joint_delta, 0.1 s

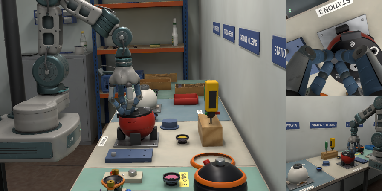R joints -86 82 -4 135 0 49 -20, 327 184 131, 0 0 -100, 91 41 0, 12, tips 0 -15 157, 16 0 157, 0 16 157, -16 0 157. Torso joints 576. Base. Camera 505 -1195 467, -8 98 -20, 100 7 -4

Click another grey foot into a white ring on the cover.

R500499502501500497501488t500507497i489500494m500488494r511500495 B500500500
